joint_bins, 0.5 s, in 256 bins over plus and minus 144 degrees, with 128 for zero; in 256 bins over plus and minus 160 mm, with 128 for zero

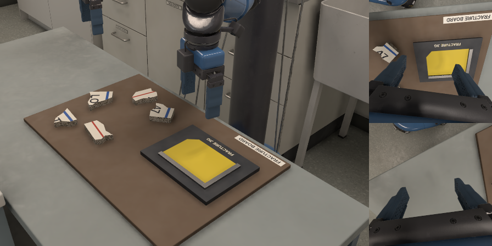R joints -31 16 96 0 -112 31, 461 13 122, 0 0 -100, 0 100 0, 94. L joints 43 12 102 0 -114 -43, 382 500 121, 0 0 -100, 0 100 0, 94. Torso joints 794. Base. Camera 765 1176 595, -38 -73 -57, -89 45 1

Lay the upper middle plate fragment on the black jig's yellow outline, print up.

128 128 128 128 128 128 255 128 128 128 128 128 128 255 128 129 141 124
